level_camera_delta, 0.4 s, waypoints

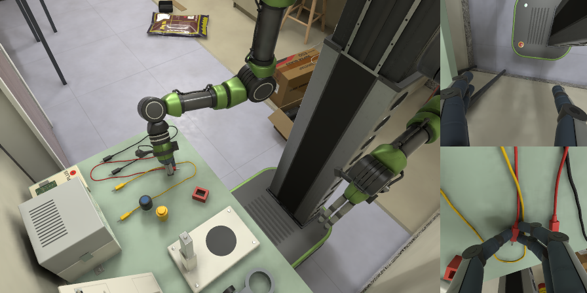R -132 856 533, 9 100 5, -27 -3 96, 6, tips 0 -10 145, 12 16 146, -12 11 147. L 392 806 364, -16 98 -11, 79 20 58, 126, tips 0 75 145, 12 -74 147, -12 -74 147. Base. Camera 873, 4 81 59, 100 -4 0

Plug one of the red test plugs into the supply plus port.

R501502500500500500494t500521488i500482493m500480491 L500500500500500500500 B500500500
